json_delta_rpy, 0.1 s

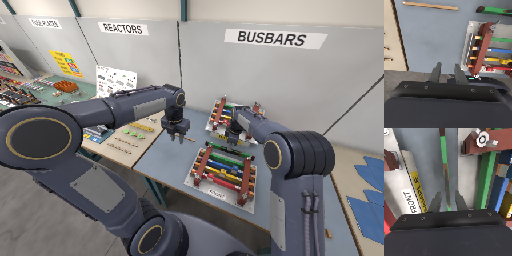R 540 8 55, 0 0 -100, -100 0 0, 33. L 380 244 173, 0 0 -100, -1 -100 0, 33. Base. Camera 49 33 617, 67 28 -69, 39 -92 0

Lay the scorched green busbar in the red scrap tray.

{"right": {"position": {"x": 0.2, "y": -0.3, "z": -4.9}, "rotation": {"roll": 0.0, "pitch": 0.0, "yaw": -0.2}}}
